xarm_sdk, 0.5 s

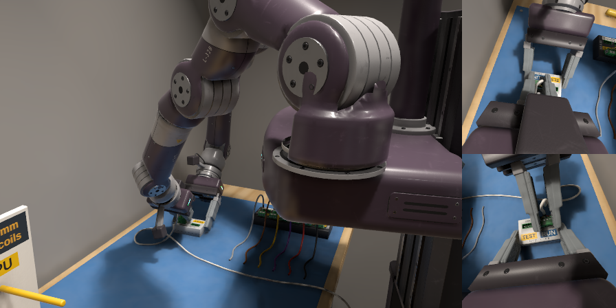R 357 -259 19, 11 73 -67, 99 -15 0, 74. L 375 -245 47, -7 -73 -68, -99 14 -5, 19. Base. Camera 87 665 493, 18 -94 -29, -98 -19 2
right.set_servo_cartesian([356.5, -258.5, 18.8, 179.7, -47.9, 81.9])
right.set_gripper_position(673)
left.set_servo_cartesian([375.3, -245.2, 46.8, -175.9, -46.9, -101.3])
left.set_gripper_position(175)
base.move(0.0, 0.0, 0.0)

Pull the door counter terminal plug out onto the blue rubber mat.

right.set_servo_cartesian([357.1, -258.2, 14.6, 179.9, -47.0, 81.6])
right.set_gripper_position(582)
left.set_servo_cartesian([376.4, -245.2, 50.3, -180.7, -47.2, -97.8])
left.set_gripper_position(0)
base.move(-0.1, 0.0, 0.0)
